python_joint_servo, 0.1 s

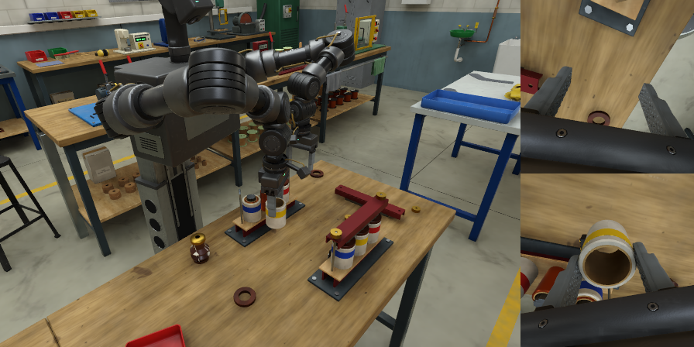R joints 112 10 -117 119 -60 8 5, 427 -92 157, 0 0 -100, 19 -98 0, 58. L joints 106 29 -114 140 -69 -3 -80, 363 207 134, 0 0 -100, -99 11 0, 79. Torso joints 760. Base. Camera 793 -754 695, -46 74 -49, 86 51 -3
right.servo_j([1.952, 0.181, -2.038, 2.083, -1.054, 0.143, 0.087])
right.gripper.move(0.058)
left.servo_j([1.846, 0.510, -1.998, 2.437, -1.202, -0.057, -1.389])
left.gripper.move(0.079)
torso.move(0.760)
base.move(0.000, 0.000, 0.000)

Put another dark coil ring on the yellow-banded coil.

right.servo_j([2.022, 0.112, -1.992, 2.126, -1.037, 0.199, -0.115])
right.gripper.move(0.045)
left.servo_j([1.822, 0.700, -2.053, 2.431, -1.216, -0.107, -1.606])
